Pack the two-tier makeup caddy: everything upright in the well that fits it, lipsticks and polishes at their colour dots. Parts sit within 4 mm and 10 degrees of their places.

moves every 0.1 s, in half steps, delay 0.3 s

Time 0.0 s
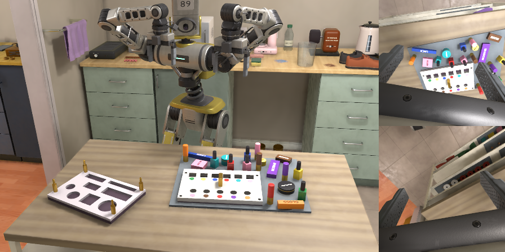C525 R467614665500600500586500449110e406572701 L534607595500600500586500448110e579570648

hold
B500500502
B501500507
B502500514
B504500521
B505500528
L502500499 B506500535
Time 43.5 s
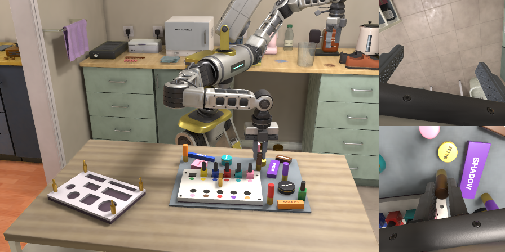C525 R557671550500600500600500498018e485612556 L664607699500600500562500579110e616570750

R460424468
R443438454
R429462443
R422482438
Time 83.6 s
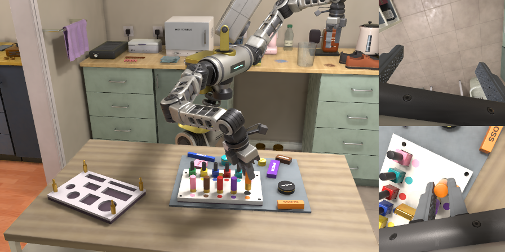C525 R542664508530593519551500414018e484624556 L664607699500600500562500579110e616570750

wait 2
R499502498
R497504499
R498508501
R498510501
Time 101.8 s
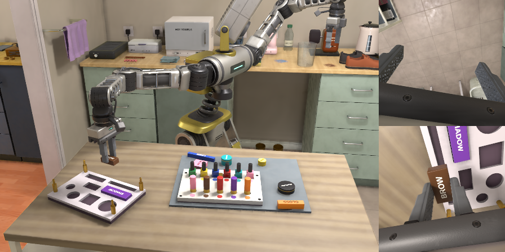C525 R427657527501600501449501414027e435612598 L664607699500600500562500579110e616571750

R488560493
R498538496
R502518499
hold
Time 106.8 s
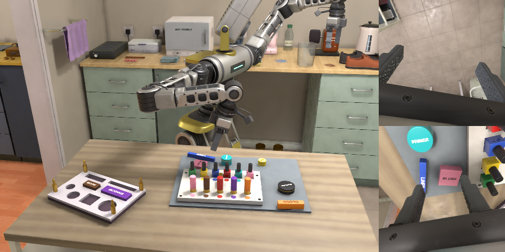C525 R518663559470595503492500400055e462619566 L664607699500600500562500579110e616570750

R535544512501492506500e542506478
R524546508500494504500
R510536502
R501520502500498500500
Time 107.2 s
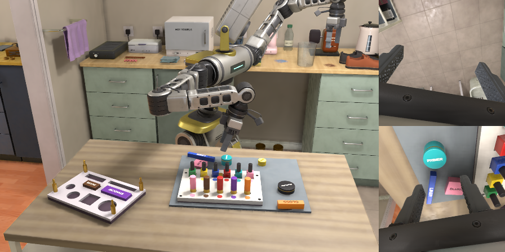C525 R526666562466594502496500400055e472620560 L664607699500600500562500579110e616570750

R500506500
hold
R500500500
hold
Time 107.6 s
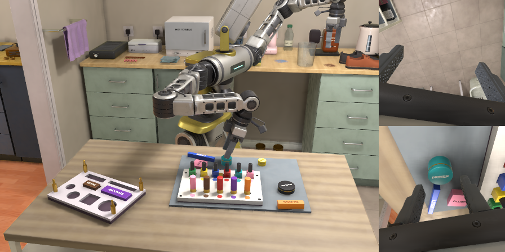C525 R528673562465593500499500400055e476621558 L664607699500600500562500579110e616570750

R500508500
R502518499
R502526499
R500528500
R500524500
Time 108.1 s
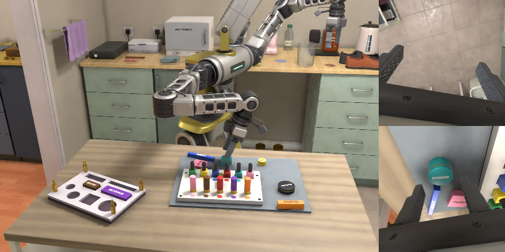C525 R528673562465594500499500400055e476621558 L664607699500600500562500579110e616570750

R499516498
R500508500
hold
hold
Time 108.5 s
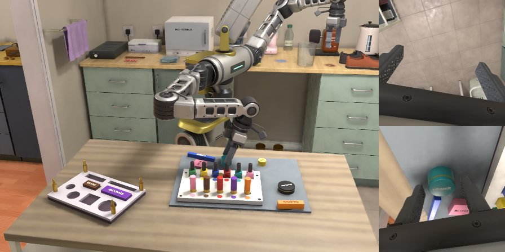C525 R529679562465594500499500400055e476623558 L664607699500600500562500579110e616570750

R500500500500500500481
hold
hold
hold
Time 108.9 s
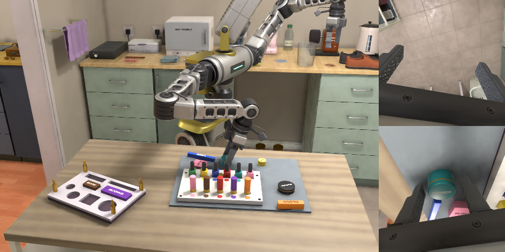C525 R529680562465594500499500400055e476623558 L664607699500600500562500579110e616570750

R500494500500500500497
R500480500
R495458498500498500500
R486434493500496500500
R480430492500496500500
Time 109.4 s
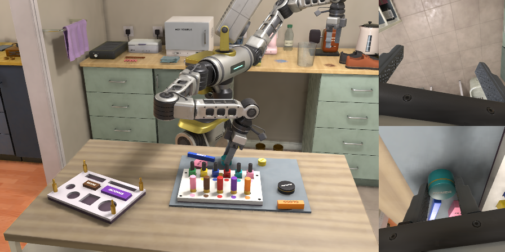C525 R529680562465594500499500400038e476623558 L664607699500600500562500579110e616570750

R481456493500496500500
R484482494
R484490494
R484490494501498502500e486488507 Le498500501
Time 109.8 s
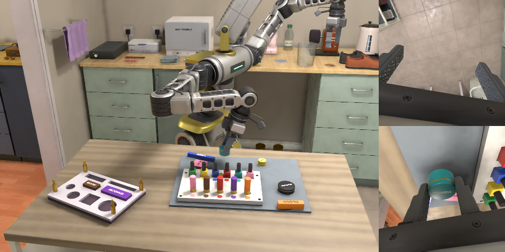C525 R526667561465594500501500400038e473620559 L664607699500600500562500579110e616570750

R486490493e486488507
R486490493500498500500e485490510
R486492493e486488509 Le500496500
R486490493500498500500e485490510
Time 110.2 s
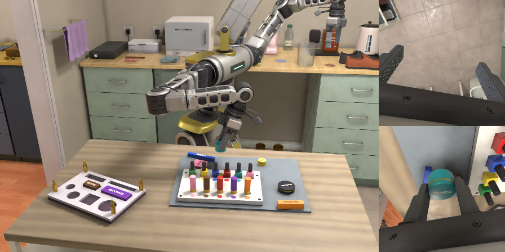C525 R522664560465594499503500400038e470619561 L664607699500600500562500579110e616570750

R486488493e486492509 Le502506499
R484490494498498501500e485492511
R484490494e487496511
R485496496500498500500e486494509 Le500498500
